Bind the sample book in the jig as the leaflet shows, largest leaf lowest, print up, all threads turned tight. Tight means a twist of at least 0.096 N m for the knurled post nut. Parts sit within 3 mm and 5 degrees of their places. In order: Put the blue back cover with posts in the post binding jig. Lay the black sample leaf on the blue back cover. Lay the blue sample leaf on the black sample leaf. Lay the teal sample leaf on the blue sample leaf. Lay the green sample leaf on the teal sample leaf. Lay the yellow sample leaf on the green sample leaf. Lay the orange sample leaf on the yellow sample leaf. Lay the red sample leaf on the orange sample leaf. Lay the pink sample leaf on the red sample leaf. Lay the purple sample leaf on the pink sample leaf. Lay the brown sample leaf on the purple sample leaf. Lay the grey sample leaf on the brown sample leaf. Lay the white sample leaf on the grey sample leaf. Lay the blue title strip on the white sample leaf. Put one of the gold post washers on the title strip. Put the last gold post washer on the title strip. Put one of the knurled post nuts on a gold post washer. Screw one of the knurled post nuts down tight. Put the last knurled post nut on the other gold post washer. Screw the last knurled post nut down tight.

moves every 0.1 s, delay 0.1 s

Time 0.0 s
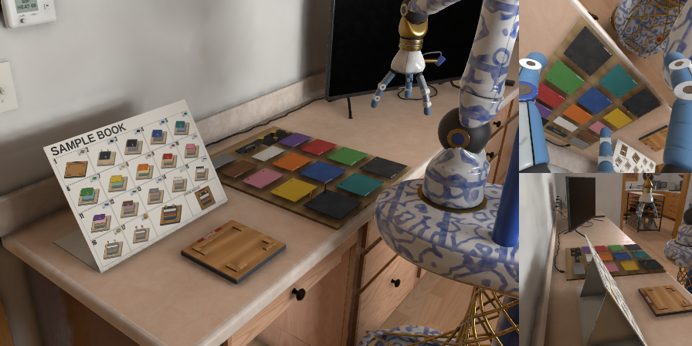C527 R599623599499600500459500409142t500418647i571541647m429541647e624532527

hold
B500498495
B501493481
B501486464
B501480449
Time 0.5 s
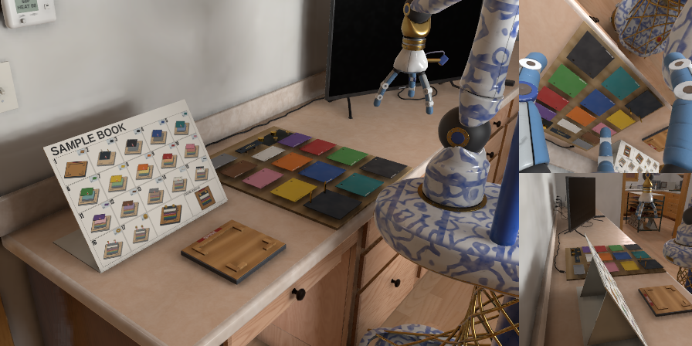C527 R602623601499600500456500410142t500418647i571541647m429541647e625532528

B500477440
B500476438
B501478444
B501482453
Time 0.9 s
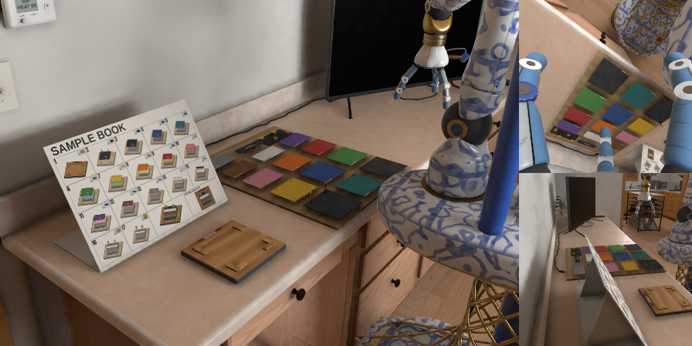C527 R621623614499600500441500420142t500418647i571541647m429541647e630532537

B501489469
hold
hold
hold
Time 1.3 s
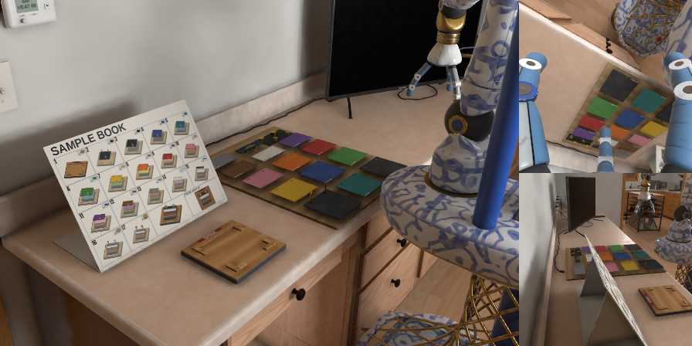C527 R629623618499600500435500424142t500418647i571541647m429541647e633532542

hold
hold
R498500499500501500500
R488500495500508500500
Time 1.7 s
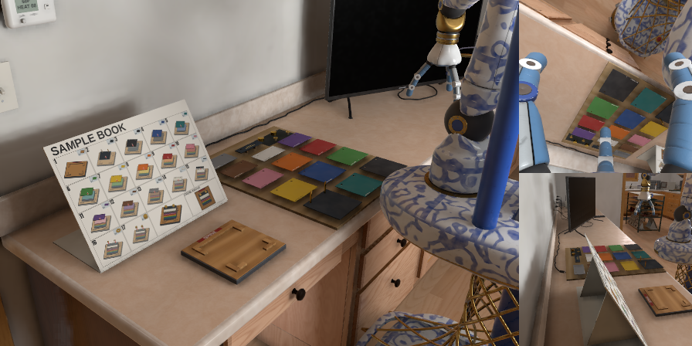C527 R629623618499600500435500424142t500418647i571541647m429541647e633532542

R475500490500515500500
R462499485500518500500
R453500481500519500500
R450500480500518501500
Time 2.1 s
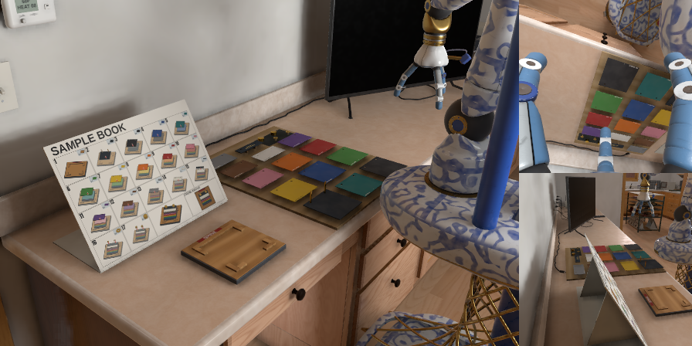C527 R617623613500600500420500440142t500418647i571541647m429541647e635532539

R448500479500518501500
R448501478499519501500
R450503477499519501500
R452506474500519501500
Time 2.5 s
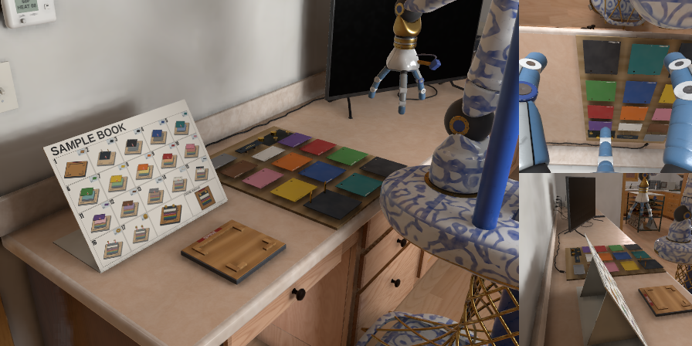C527 R592624602501600501405501469142t500418647i571541647m429541647e633532538

R454511471500518501500
R459517467499518502500
R465522464499518502500
R471527461499519501500
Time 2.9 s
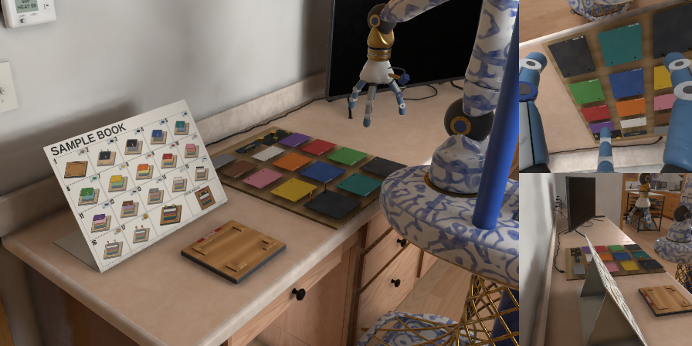C527 R576629591501600501400501493142t500418647i571541647m429541647e629531540

R475531460499519501500
R478533460500518502500
R481534459500518502500
R482534459499519501500
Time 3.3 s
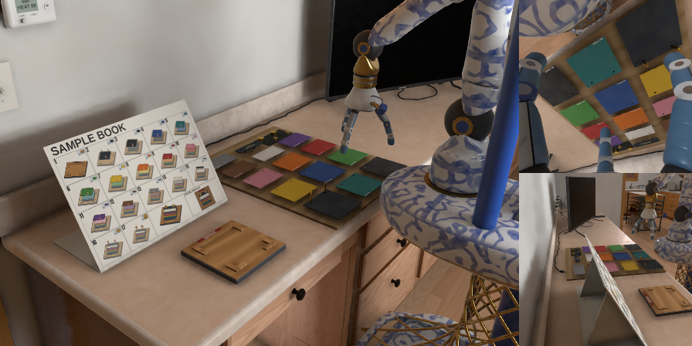C527 R565643573500600501402500521142t500418647i571541647m429541647e623531543

R482533461499519501500
R483531462499519501500
R485528465499518501500
R488522474499518501500
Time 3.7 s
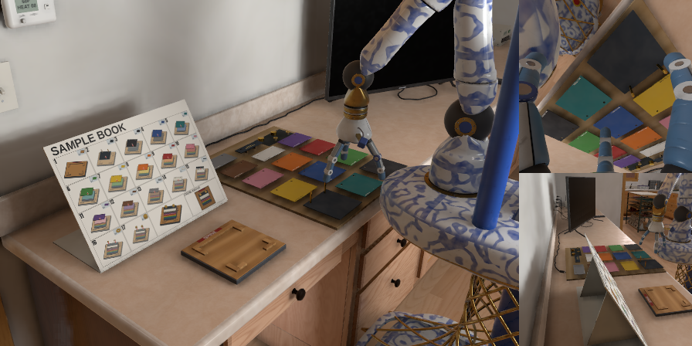C527 R558657557501600501412501548142t500418647i571541647m429541647e611532548

R491516481499517501500
R495508490499511501500
hold
hold
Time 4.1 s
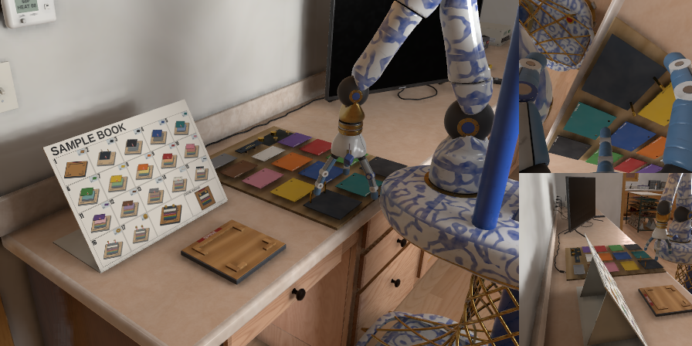C527 R554663550501600500424500565142t500418647i571541647m429541647e602534550

hold
R499520500
R499538499500499501500
R499535499
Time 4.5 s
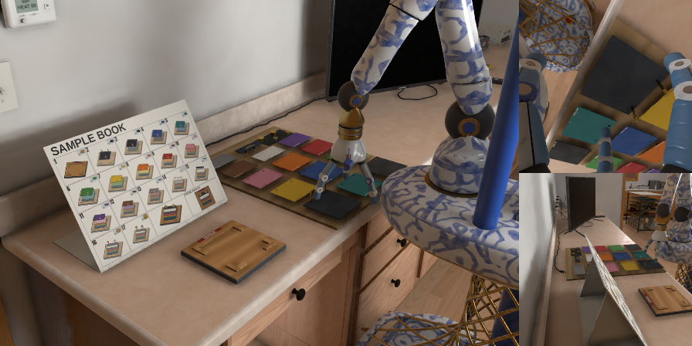C527 R554668550500600500424500564142t500418647i571541647m429541647e599535551

R501521499
R501513500
R500509500
R500504500
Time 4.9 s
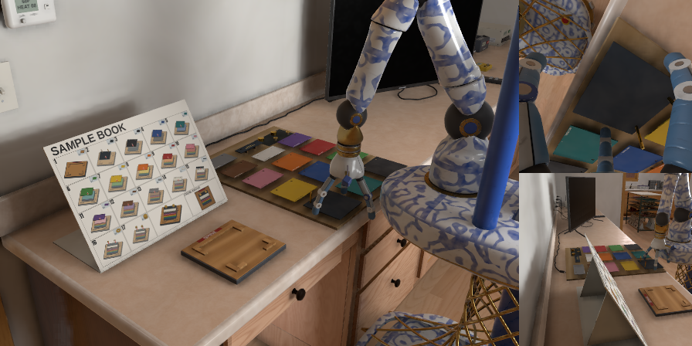C527 R554678550500600500423500564142t500418647i571541647m429541647e587540553

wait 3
R500500500i499499499m501499499
Ri490494503m510494503
Ri489494503m511494503
Ri488494503m512494503
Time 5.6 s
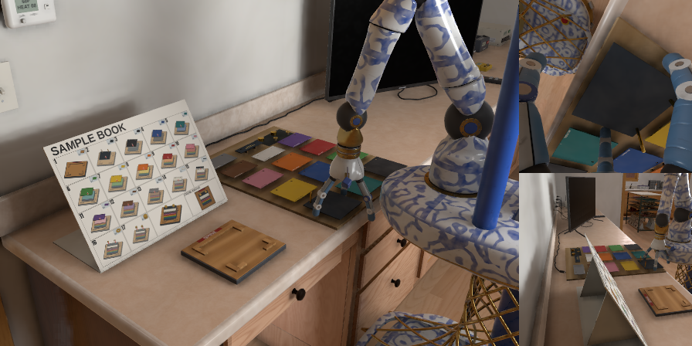C527 R554678550500600500423500564142t500418647i568539647m432539647e586541553

Ri489494502m512494502
Ri486494503m514494503
Ri487496502
Ri487498502m513497502
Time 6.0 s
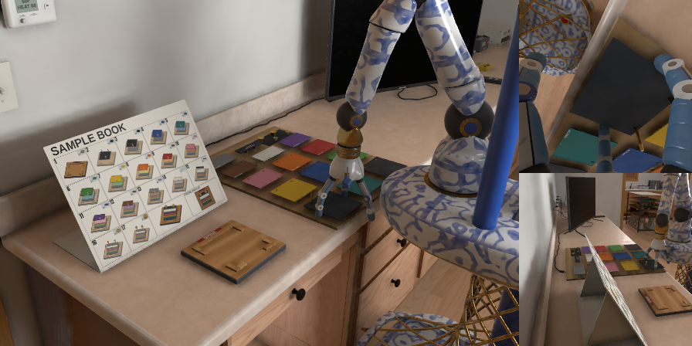C527 R554678550500600500423500564134t500418647i564533649m437533649e586541553

Rm513498502
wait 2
R500494500
R500487500
R500481500
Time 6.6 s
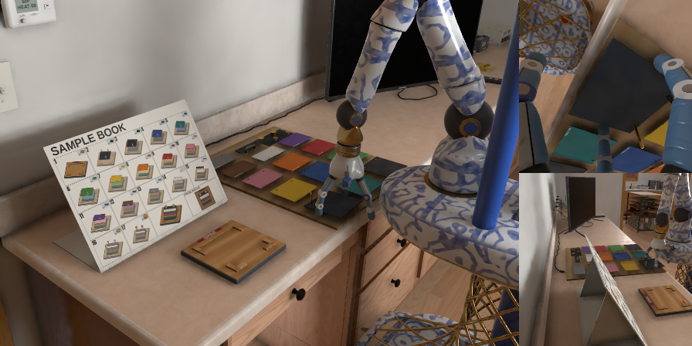C527 R554676550499600500423500564134t500418647i564533648m437533649e587540553

R500478500
R500477501
R500480500
R500488500
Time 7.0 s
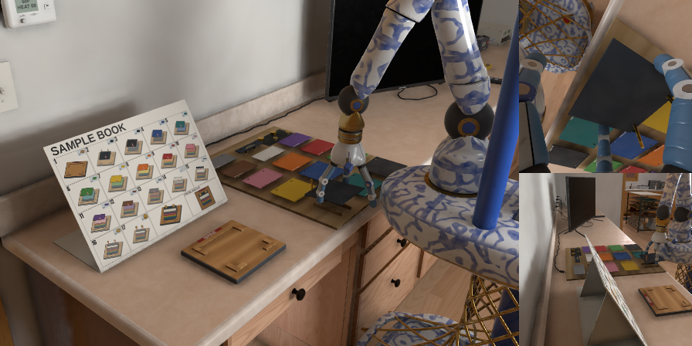C527 R554667550499600500423499564134t500418647i564533648m437533649e597536551

hold
hold
hold
R490500492
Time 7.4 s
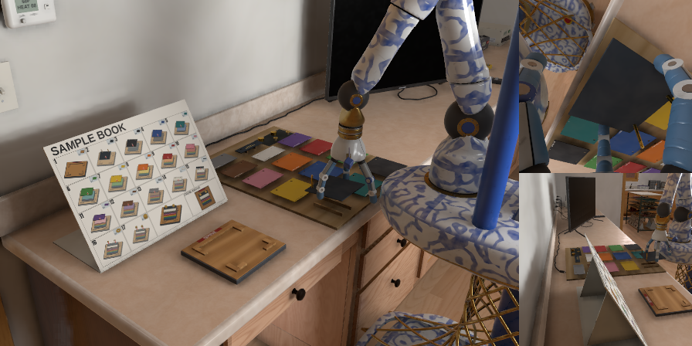C527 R554665550500600500423500564134t500418647i564533648m437533649e600535551

R479501484
R468501477499500500500
R463501473
R460502470499499501500
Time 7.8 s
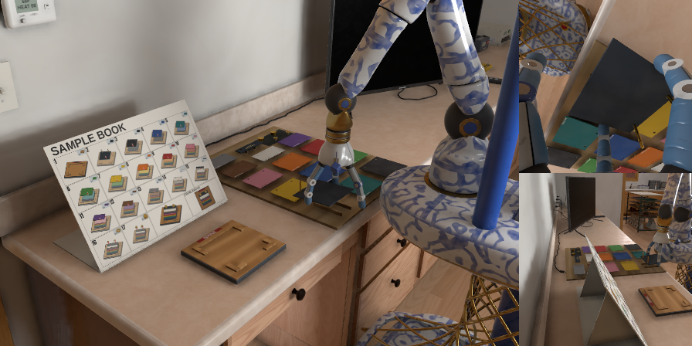C527 R544665542500600499423501564134t500418647i564533648m437533649e593537550

R459502469
R459501469
R459501469499500501500
R459502469
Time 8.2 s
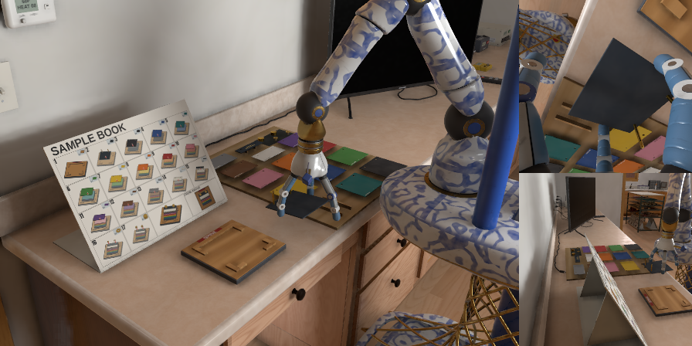C527 R524666527500600499423501563134t500418647i564533648m437533649e577545546

R459502470499499501500
R460502470
R459502469
R459504469498500501500
